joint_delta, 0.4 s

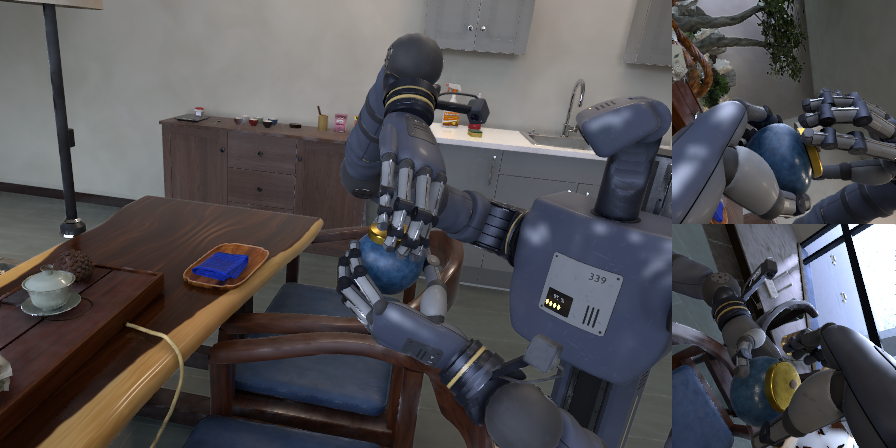R joints 111 20 -60 74 89 -89 -11, 572 -38 1151, 28 -8 -96, 43 90 5, 93, tips 15 -7 125, 21 101 125, 4 100 125, -13 101 122, -28 101 104. L joints 52 10 -25 86 116 -41 52, 575 -39 1125, -41 -76 51, -88 47 0, 71, tips 15 -6 125, 22 -91 126, 4 -92 125, -13 -88 122, -27 -88 109. Torso joints 514. Camera 980 335 1352, -61 -72 -34, -78 62 7

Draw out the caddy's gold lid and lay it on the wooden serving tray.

R522437515329572416457501t500500500i501500500m500500500r500500500l500500500 L501500499501499501501485t503461493i499521500m501515499r500505500l500499500
